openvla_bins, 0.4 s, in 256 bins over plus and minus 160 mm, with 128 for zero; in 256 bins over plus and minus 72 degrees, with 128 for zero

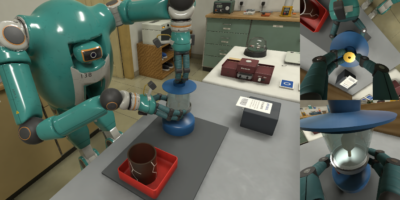R 94 24 711, 93 11 35, 25 51 -82, 82, tips 0 -52 146, 12 50 146, -12 44 146. L 97 -79 652, 5 85 52, -8 -52 85, 22, tips 0 21 145, 12 -18 147, -12 -19 146. Base. Camera 500, -5 -85 -53

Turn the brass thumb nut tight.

128 128 128 128 128 128 136 128 128 128 128 128 128 128 128 128 127 128 127 125 82 100 62 128 130 128 128 125 128 128 126 128 128 128 128
